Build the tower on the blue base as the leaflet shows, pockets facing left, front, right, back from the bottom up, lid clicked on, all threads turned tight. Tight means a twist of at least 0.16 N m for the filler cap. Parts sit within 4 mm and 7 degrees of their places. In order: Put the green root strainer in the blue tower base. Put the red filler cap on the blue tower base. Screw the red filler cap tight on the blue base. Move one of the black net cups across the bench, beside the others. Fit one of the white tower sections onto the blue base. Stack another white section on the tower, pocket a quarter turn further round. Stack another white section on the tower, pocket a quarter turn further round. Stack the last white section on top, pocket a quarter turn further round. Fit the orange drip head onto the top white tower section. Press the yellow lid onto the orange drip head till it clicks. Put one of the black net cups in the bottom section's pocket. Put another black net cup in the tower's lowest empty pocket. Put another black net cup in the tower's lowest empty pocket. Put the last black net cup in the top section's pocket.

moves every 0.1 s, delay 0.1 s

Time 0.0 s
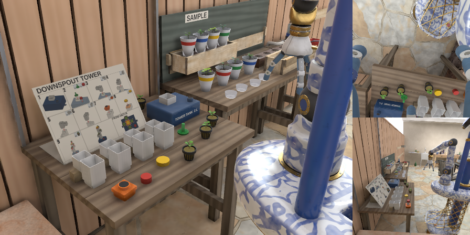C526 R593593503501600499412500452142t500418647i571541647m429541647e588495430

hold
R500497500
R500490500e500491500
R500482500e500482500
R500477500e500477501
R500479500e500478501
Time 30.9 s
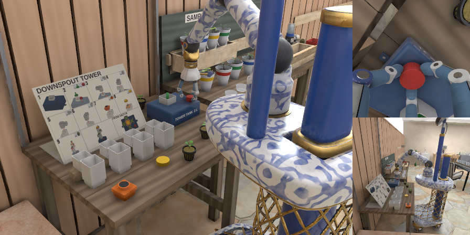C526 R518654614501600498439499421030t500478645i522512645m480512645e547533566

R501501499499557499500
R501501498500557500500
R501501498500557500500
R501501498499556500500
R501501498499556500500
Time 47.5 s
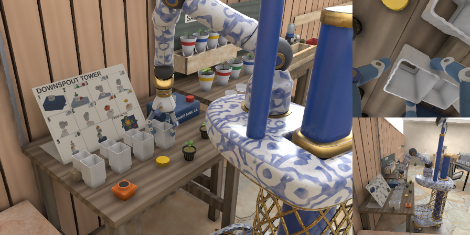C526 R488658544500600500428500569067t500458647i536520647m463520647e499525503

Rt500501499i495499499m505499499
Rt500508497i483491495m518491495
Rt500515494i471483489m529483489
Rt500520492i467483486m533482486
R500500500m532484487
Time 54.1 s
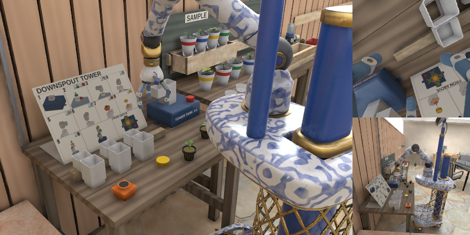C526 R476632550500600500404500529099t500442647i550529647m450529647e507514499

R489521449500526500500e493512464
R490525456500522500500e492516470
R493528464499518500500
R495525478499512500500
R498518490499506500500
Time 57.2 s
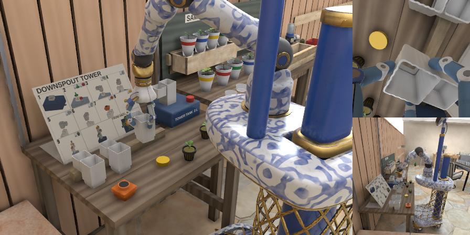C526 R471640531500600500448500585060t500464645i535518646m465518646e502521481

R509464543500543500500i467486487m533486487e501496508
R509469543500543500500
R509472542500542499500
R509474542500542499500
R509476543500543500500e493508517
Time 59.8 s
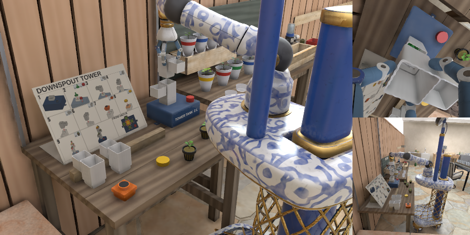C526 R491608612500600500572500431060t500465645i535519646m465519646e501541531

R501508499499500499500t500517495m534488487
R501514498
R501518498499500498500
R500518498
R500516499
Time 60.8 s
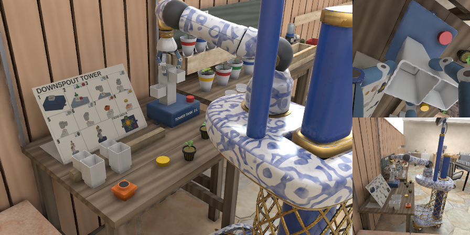C526 R491619611502600499572498431060t500465645i535519646m465519646e499546531

hold
R500501500t500508498i482493495m518493495
R500500500t500499500i499500500m501500500
Ri501500500m499500500
Rt500499500i501501500m499501500
Rt500498500i501501500m499501500
Rt500498500i501501500m499501500
Rt500490500i507505500m494505500
R500499500t500485501i512509500m489508500
R500496500t500483501i513509500m488508500
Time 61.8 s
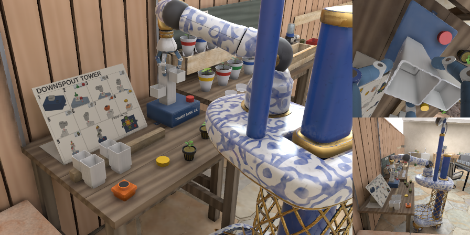C526 R491619611502600499572498431074t500457646i540522646m460522647e499546531

R500493500t500488501i508505500
R500489500t500494500
R500484498500499500500e500496498
R497475490499493500500
R493468480499484500500
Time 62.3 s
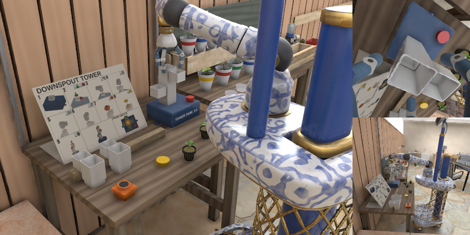C526 R491614611502600499573498432099t500443647i550529647m450529647e500544531

R488471467500473501500
R485479456500464501500
R483488450499459500500e496478454
R483494449499458500500e498482455
R482499449499459500500e501483457
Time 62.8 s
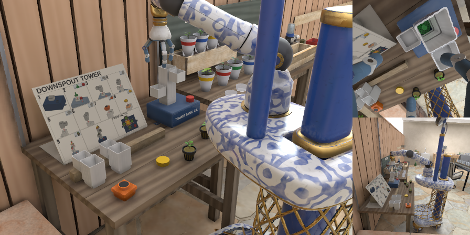C526 R484602591501600499598498482100t500442647i550529647m450529647e498532514

R482501449499459500500e504482459
R483504449500459500500e506484461
R483507450500459500500e508486464
R483511450499459500500e509488467
R483513450499459500500e509489470
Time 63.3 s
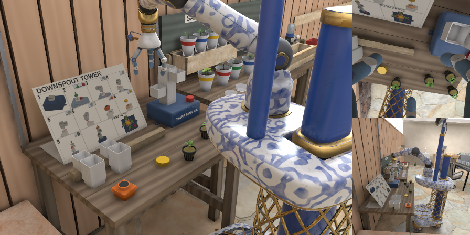C526 R474604565501600500584499553100t500442647i550529647m450529647e500523492

R482516450499459501500e509491472
R482519450500459501500
R483522450500459500500
R483525450500459500500
R483528451500460501500e504502482
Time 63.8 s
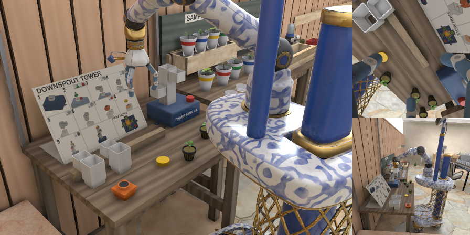C526 R464614539501600500526500597100t500442647i550529647m450529647e504519478

R483530451500460501500e502506483
R484531453500461500500e499508485
R485532455499463500500e497510488
R486534459499467501500e495513490
R488536464500470501500
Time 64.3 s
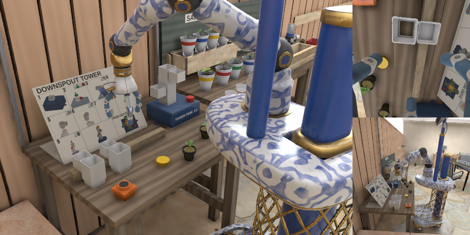C526 R454631515501600500457500590100t500442647i550529647m450529647e504522469

R490537470500476501500
R492536477500482501500
R495528487499489501500
R498519494
R500509499500499500500
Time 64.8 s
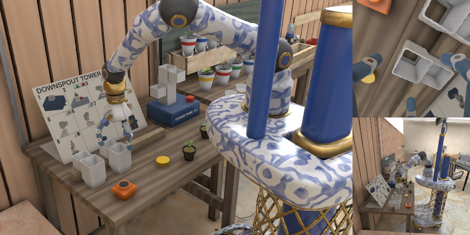C526 R449648503500600500429500571100t500442647i550529647m450529647e500531466

hold
R500500501
R501500501
R501501501t500504500i497499500m503499500
R500508501500499500500t500510500i493496500m507496500
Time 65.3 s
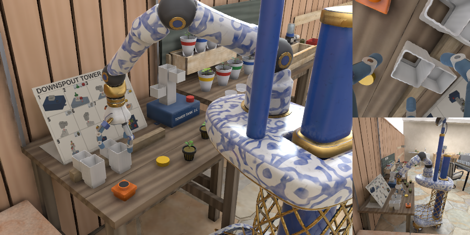C526 R450650503500600500429500570099t500443647i550529647m450529647e499533467

R499516501500498500500t500513500i489494500m511494500
R499519501t500509500i490494500m510494500
R500517500t500506500i490494500m510494500e494512501
R501512501t500509500i490494500m510494500e496509499
R500507500t500512500i490494500m510494500
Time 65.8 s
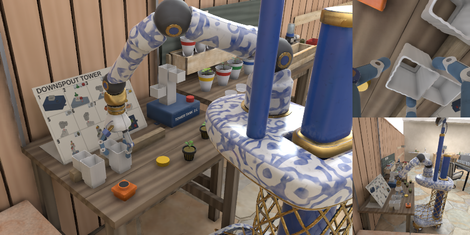C526 R449657503500600500428500569071t500456647i538522647m463522647e496537468

Rt500508500i499500500m501500500
Rt500502499i492497498m508497498
Rt500510496i479490493m521490493
Rt500519492i469483487m531483487
Rt500520493i468484487m532484487
hold
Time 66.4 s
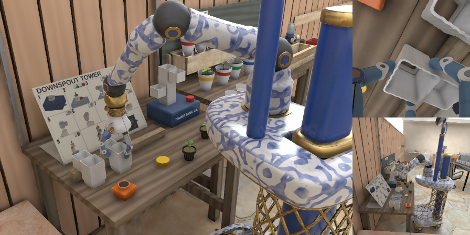C526 R449659504500600500428500569060t500465646i535518646m465518646e496539468

hold
R500498500
R500493500
R501484501
R503471506500502500500
R505459514500505500500
R508452524500510500500e514472505
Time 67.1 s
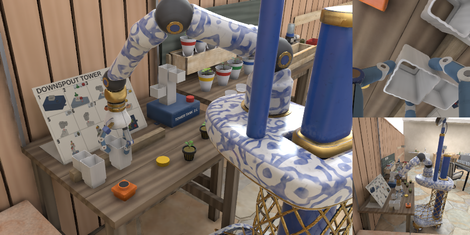C526 R450652504500600500428500570060t500465646i535518646m465518646e498534468

R511451533500514500500e513473508
R514453539500516500500e511476512
R515456543500518500500i468486487m532486487
R516459546500519499500
R516461547500519499500
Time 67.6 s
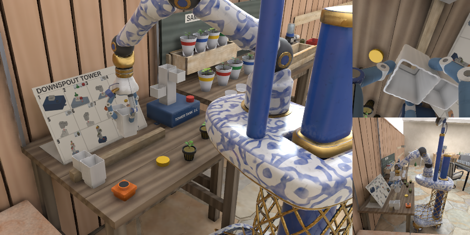C526 R456628521499600500448500585060t500465646i535518646m465518646e505520473

R516462548500519499500
R517463548500520500500e503492518
R517466550500521500500
R518468551500521500500
R518470552500522499500
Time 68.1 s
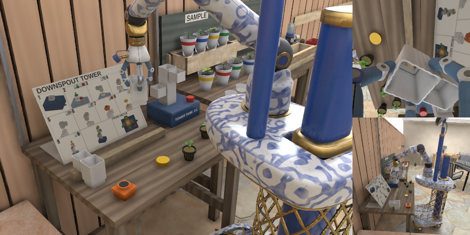C526 R466608546499600500481500598060t500465645i535518646m465518646e508513483

R519472553500522499500i468487487m532487487
R519475555501522500500
R519478556501523500500e494508534
R520481557500524500500e494512537
R520484557500524500500e496513541
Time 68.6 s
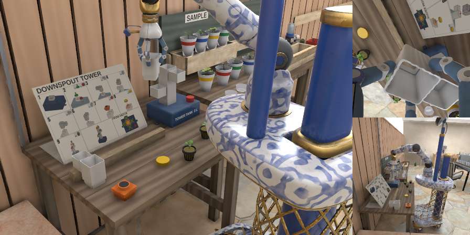C526 R477594573500600500521500598060t500465645i535519646m465519646e507514499

R520486557500523500500e499514544
R520489555501522500500e501516545
R518493551501521500500
R516497545501519501500t500518494i467488487m533487487
R511502532500513501500
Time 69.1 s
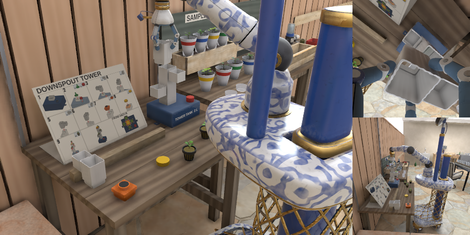C526 R488588601501600500559500581060t500465645i535519646m465519646e507522522

R506506518500507500500
R503505507501503500500
hold
hold
hold
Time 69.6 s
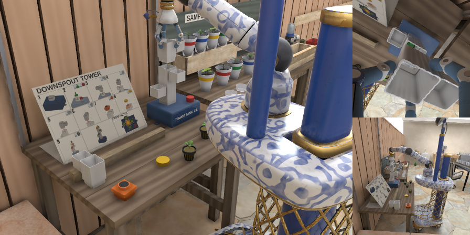C526 R491590611500600500569500572060t500465645i535519646m465519646e509526531

R500504500
R500508500501500500500
R500513501501500499500
R501517500501500499500
R502518501
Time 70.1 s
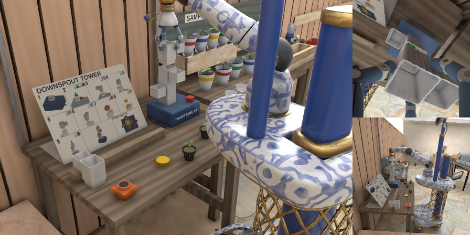C526 R491593611500600501569499572060t500465645i535519646m465519646e508527530

R501516500
R501513500
R501510500t500517495i466487487m534488487
R500505500
hold
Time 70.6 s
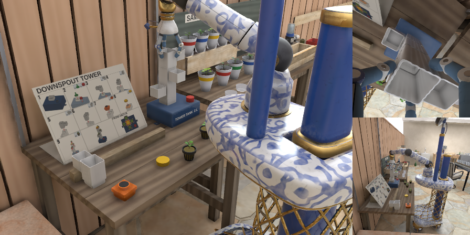C526 R492601611501600501569499572060t500465645i535519646m465519646e506529530

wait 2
R501500500t500508497i482493495m518493495
Rt500500499i499500500m501500500
R500499500t500499500i501500500m499500500
Rt500499500i501501500m499501500
Rt500498500i501501500m499501500
Rt500498500i501501500m499501500
Rt500490501i507505500m493505500
Rt500484501i511508500m488508500
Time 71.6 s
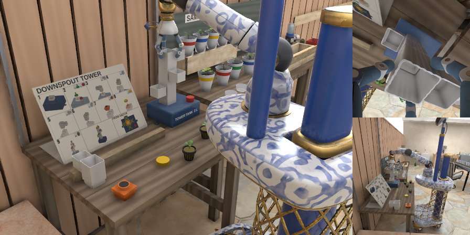C526 R492601611501600501569498572066t500462645i538520646m463520646e506529530

R501497500t500482501i512508500m487508500e498502499
R501493500i507505500m492505500
R500488500
R499484498
R495477489500497500500
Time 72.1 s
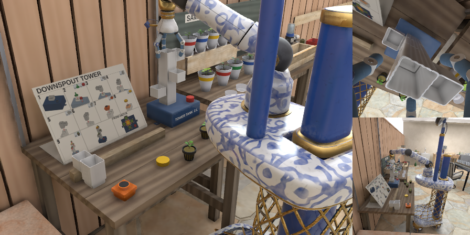C526 R492598611501600501569498572099t500443647i550529646m450529646e506529530

R490473477500492500500
R483479460500486500500
R477489448499482500500
R474499442499481499500e495485452
R474505441499480499500e496489453
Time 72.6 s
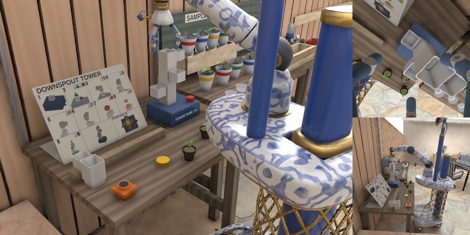C526 R485588596500600502556499583099t500442647i550529646m450529646e506520517

R475509442500480499500e499491456
R475510443499480500500e503491460
R475513443499481500500e503494463
R475515444499481499500
R476518444499481499500
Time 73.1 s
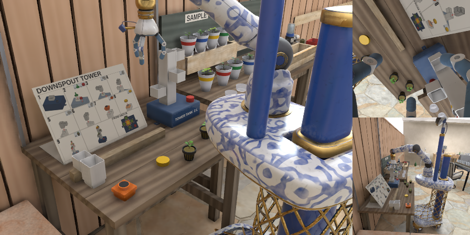C526 R470593567500600501523499597099t500442647i550529646m450529646e506515494

R476519445499481500500
R476521445499481500500
R477523446500482500500e500507472
R477525447500482500500e499510473
R477527447499482501500e498511477
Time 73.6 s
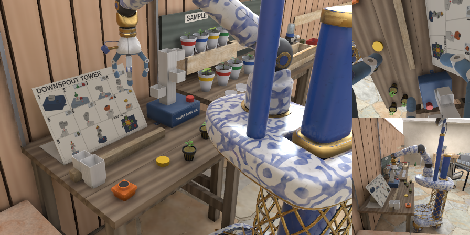C526 R457603539501600501489499599099t500442647i550529646m450529646e507515479

R477528448499482501500
R477530449499482500500
R478531450500483500500
R479532452500484501500
R480532454499484501500e493522483
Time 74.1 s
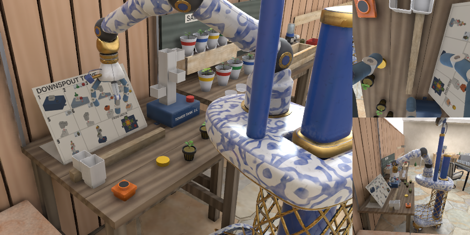C526 R444618512501600501458500591099t500442647i550529646m450529646e504523468

R481532456499485501500
R482534459499486501500
R484535463500487501500
R487537469500489500500
R489536475499492500500
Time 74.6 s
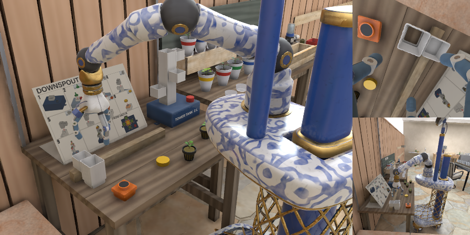C526 R434636490500600501435500576099t500442647i550529646m450529646e500536461

R493529485499495501500
R497520494
R500510499
hold
R500500501
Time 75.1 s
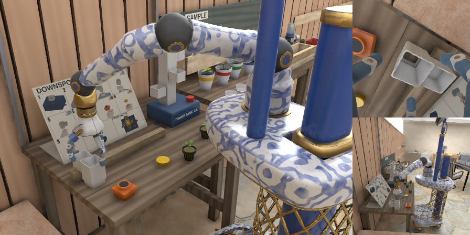C526 R430649483500600500429500571099t500442647i550529646m450529646e497545460

hold
R500501501t500504500i497498500m503498500
R500508501500499500500t500510500i493496500m508496500
R499515501500498500500t500513500i489494500m511494500e496513500
R499519501500498500500t500509500i489494500m511494500
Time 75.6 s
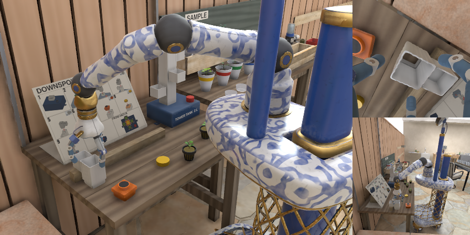C526 R430652483500600500429500570088t500449647i546526646m454526646e496546460

R499518500t500507500i490494500m511494500
R500512500t500510500i490494500m510494500
R500506500t500512500i490494500m510494500
Rt500502500i498500500m501500500
Rt500504498i490495497m510495497
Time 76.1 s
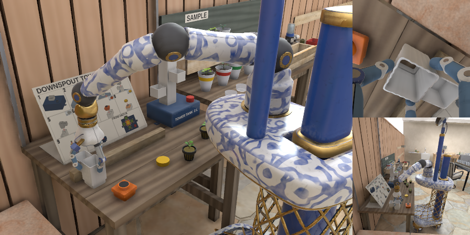C526 R430658483500600500428500569064t500462647i536519647m464519647e495551460

Rt500513495i478489492m522489492
Rt500522492i468483487m532483487
hold
Ri469485488m531485488
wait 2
R501493500
R501484502
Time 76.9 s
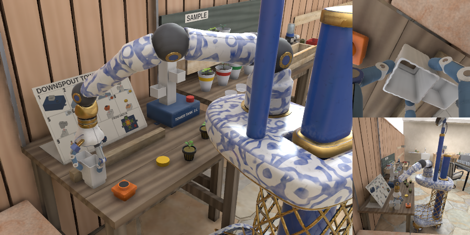C526 R430658483500600500428500569060t500464646i535518646m465518646e495551460

R503469508
R506456515
R512450525e511463505
R516449533e512463508
R518451539e512464512
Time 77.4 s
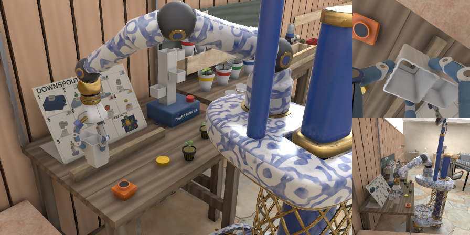C526 R433639491499600500428500569060t500464645i535518646m465518646e498538462

R519453543i469486488m531486488
R520455544
R520456546
R521457547
R521458547e512478519
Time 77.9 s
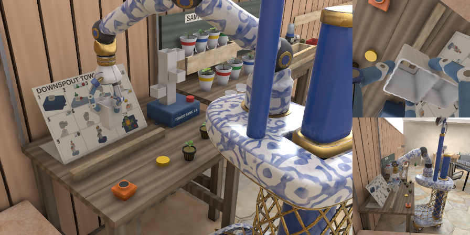C526 R444615512499600499428500569060t500464645i535518646m465518646e505520470

R521460548
R522461549
R522463550m532487488
R523465551
R523467552e506491524
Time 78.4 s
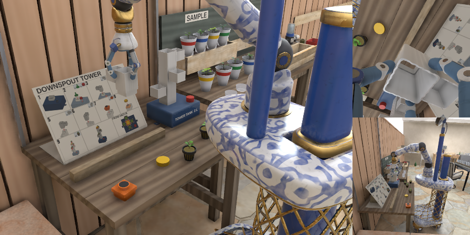C526 R456595537500600499428500569060t500464645i535518646m465518646e512509482

R523469553t500519494i468487487e504493525
R524472553501500500500e503495527
R525474554e503497530
R525477556e501501532
R525479557e500504535
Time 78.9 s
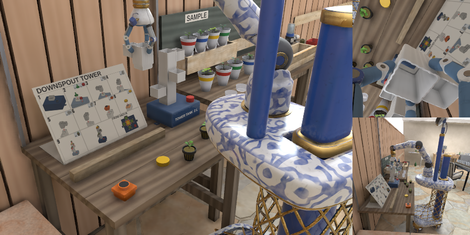C526 R470580565500600500428500569060t500464645i535519646m465519646e515505496

R525482557e500507538
R526484556e501509540
R525486556e502511541
R524489554e503513542
R523492551e505515542
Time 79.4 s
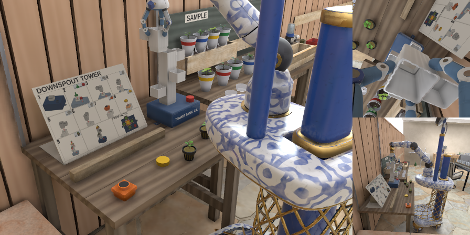C526 R484571593500600499428501569060t500464645i535519646m465519646e516509516

R521495545e507516539
R515501533e506514528
R509506519i468487487m533487487
R503505507
R501501502
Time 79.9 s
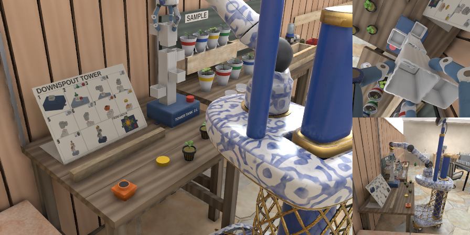C526 R492572611500600499428501569060t500464645i535519646m465519646e519517534

hold
hold
R500503500501500501500
R500507501
R499513501
R499517501500499501500
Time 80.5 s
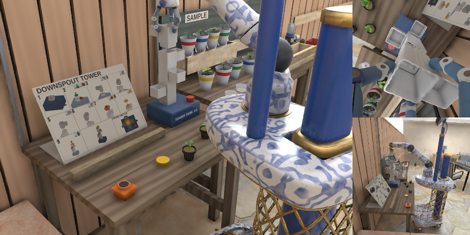C526 R492574611499600500428499569060t500465645i535519646m465519646e518516533

R499517500
R499515500
R499512500
R500510500t500517495i467487487
hold
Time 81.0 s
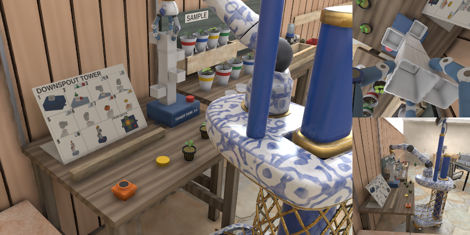C526 R492582611498600500427499569060t500465645i535519646m465519646e517518533

hold
R500501500
hold
Rt500513496i475489491m526489491
R500500500t500504499i491497498m509496498
R500499500t500499500i500500501m499500500
Rt500499500i501500500m499501500
Rt500498500i501501500m499501500
Rt500498500i501501500m499501500
Rt500493500i504503500m496503500
